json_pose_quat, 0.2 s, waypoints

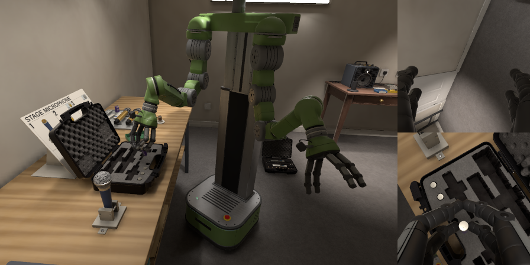R 613 -46 135, 43 4 -90, 10 -99 1, 0, tips 18 -7 146, 18 6 146, -18 13 146, -18 -14 147. L 407 612 173, 45 56 -70, -28 -65 -70, 126, tips 18 74 147, 18 -74 147, -18 -74 147, -18 74 147. Base. Camera 1061 648 590, -69 -58 -44, -66 76 3
{"right": {"position": [0.613, -0.046, 0.135], "rotation": [0.008, -0.974, -0.052, -0.223], "gripper": 0.000, "thumb": [0.018, -0.007, 0.146], "index": [0.018, 0.006, 0.146], "middle": [-0.018, 0.013, 0.146], "ring": [-0.018, -0.014, 0.147]}, "left": {"position": [0.407, 0.612, 0.173], "rotation": [0.354, -0.894, 0.223, -0.162], "gripper": 0.126, "thumb": [0.018, 0.074, 0.147], "index": [0.018, -0.074, 0.147], "middle": [-0.018, -0.074, 0.147], "ring": [-0.018, 0.074, 0.147]}, "base": [0.000, 0.000, 0.000]}

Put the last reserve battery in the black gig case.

{"right": {"position": [0.618, -0.022, 0.117], "rotation": [0.013, -0.973, -0.058, -0.225], "thumb": [0.018, -0.005, 0.145], "index": [0.018, 0.002, 0.145], "middle": [-0.018, 0.008, 0.145], "ring": [-0.018, -0.008, 0.145]}, "left": {"position": [0.408, 0.612, 0.173], "rotation": [0.354, -0.894, 0.223, -0.161]}}
